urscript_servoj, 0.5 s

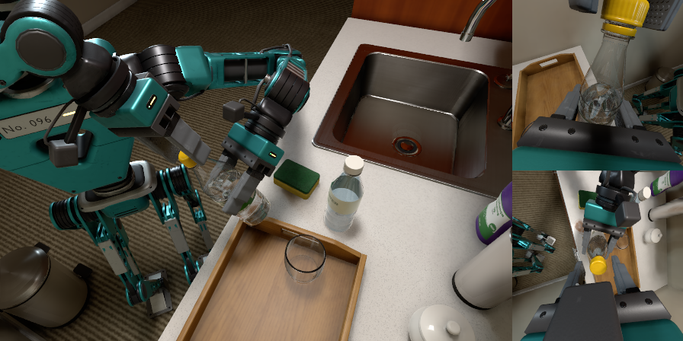R joints 131 -9 -88 80 -56 67 135, 307 226 284, 9 43 -90, 67 64 38, 51. L joints -35 66 56 134 -61 69 -51, 326 259 174, 39 -73 -55, -92 -31 -24, 56. Torso joints 197. Camera 631 242 616, -60 16 -78, 33 94 -6
servoj([2.2779, -0.1624, -1.5367, 1.3919, -0.9753, 1.1644, 2.3583]) # right
rq_move(117) # right
servoj([-0.6111, 1.1582, 0.9689, 2.3374, -1.0599, 1.1987, -0.8909]) # left
rq_move(102) # left
set_torso([0.197])

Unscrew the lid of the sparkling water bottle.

servoj([2.2789, -0.1615, -1.5375, 1.3934, -0.9758, 1.1630, 2.3604]) # right
rq_move(255) # right
servoj([-0.6107, 1.1590, 0.9722, 2.3385, -1.0599, 1.2007, -0.8887]) # left
rq_move(113) # left
